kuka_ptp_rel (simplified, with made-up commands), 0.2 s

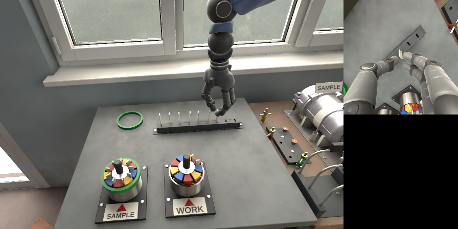R joints 91 46 -118 99 -67 -4 -55, 729 -353 107, -3 -5 -100, -96 -28 4, 8, tips 0 -16 176, 15 14 178, -15 14 178. Torso joints 847. Base. Camera 281 110 593, 67 -39 -63, -53 -85 -4

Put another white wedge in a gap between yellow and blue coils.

PTP_REL {A1 -0.66, A2 -0.19, A3 -0.10, A4 -0.48, A5 0.54, A6 -0.32, A7 -0.25}
GRIP(0.1)
SET_thumb({thumb_x 0.0, thumb_y 3.3, thumb_z 0.0})
SET_index({index_x 0.0, index_y -3.1, index_z 0.1})
SET_middle({middle_x 0.0, middle_y -3.0, middle_z 0.1})
